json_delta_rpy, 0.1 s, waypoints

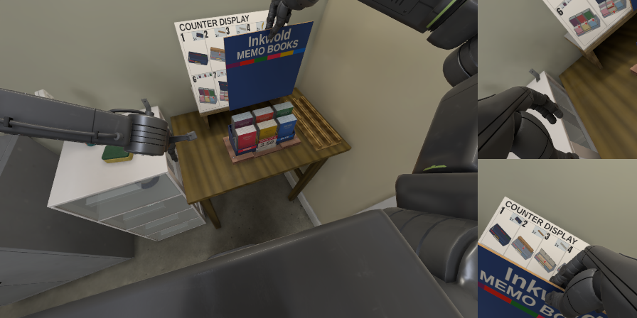R 631 -247 389, 10 26 -96, 99 5 12, 0, tips 13 33 104, 20 42 106, 6 43 105, -8 33 52, -17 32 46. L 461 98 179, 0 0 -100, -98 -17 0, 48, tips 13 -9 105, 20 -69 106, 6 -69 106, -8 -34 55, -18 -33 50. Base. Head -15 57. Camera 122 -19 592, 53 -14 -84, -26 -97 0

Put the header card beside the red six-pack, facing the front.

{"right": {"position": {"x": -1.6, "y": 2.0, "z": -19.7}, "thumb": {"thumb_x": 4.9, "thumb_y": 30.9, "thumb_z": -18.0}, "index": {"index_x": -5.1, "index_y": -18.0, "index_z": -9.2}, "middle": {"middle_x": -2.0, "middle_y": -14.5, "middle_z": -9.4}, "ring": {"ring_x": -0.2, "ring_y": 0.2, "ring_z": 0.3}, "little": {"little_x": 0.5, "little_y": 0.0, "little_z": -0.2}}, "left": {"position": {"x": 0.5, "y": -0.9, "z": -0.2}, "grip": 0.60, "thumb": {"thumb_x": 0.1, "thumb_y": -0.1, "thumb_z": 0.0}, "index": {"index_x": 0.9, "index_y": -0.5, "index_z": 0.0}, "middle": {"middle_x": 0.0, "middle_y": 0.3, "middle_z": 0.0}, "ring": {"ring_x": 0.0, "ring_y": -0.1, "ring_z": 0.2}, "little": {"little_x": 0.7, "little_y": -0.1, "little_z": -0.1}}, "base": {"forward": 0.4, "left": -0.2, "turn_left": 0.0}, "head": {"pan": 0.1, "tilt": 0.0}}
